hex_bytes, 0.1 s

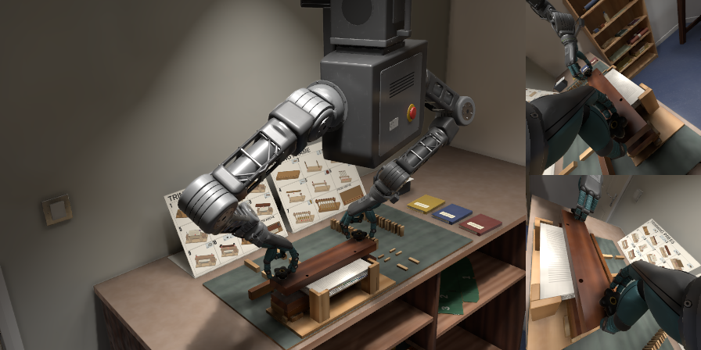R 257 899 1600, 0 100 1, -99 0 15, 58, tips 15 10 124, 24 84 125, 6 84 125, -10 41 66. L -4 898 1404, -1 100 0, -88 -1 -48, 59, tips 15 -10 124, 24 -84 125, 6 -84 125, -10 -40 66. Base. Camera 1059, -2 39 92, 100 6 0

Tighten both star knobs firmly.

7FE7FB8007F280464863B8008008008008008008008008008008008008008008007FE80163A62E800800800800800800800800800800800800800800800
